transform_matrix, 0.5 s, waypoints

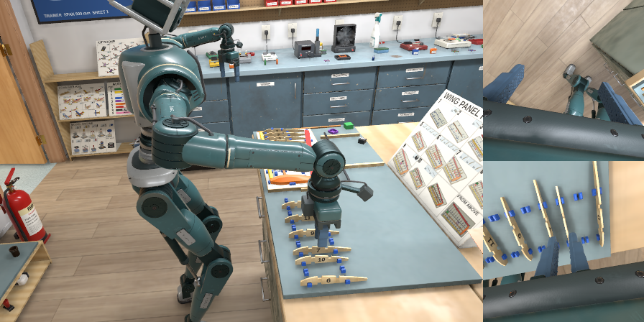R 336 -599 89, 0 0 -100, -18 -98 0, 17. L 332 445 193, 0 1 -100, 40 -92 -1, 110. Base. Camera 60 -1142 637, 16 86 -49, 97 -22 -6
right matrix: 0.984 -0.180 0.001 0.336 -0.180 -0.984 -0.005 -0.599 0.002 0.004 -1.000 0.089; gripper: 0.017
left matrix: 0.918 0.397 0.001 0.332 0.397 -0.918 0.008 0.445 0.004 -0.007 -1.000 0.193; gripper: 0.110
base: 0.000 0.000 0.000

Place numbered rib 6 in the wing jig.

right matrix: 0.984 -0.180 0.001 0.325 -0.180 -0.984 -0.005 -0.664 0.002 0.005 -1.000 0.066
left matrix: 0.918 0.397 0.001 0.333 0.397 -0.918 0.009 0.445 0.004 -0.007 -1.000 0.193
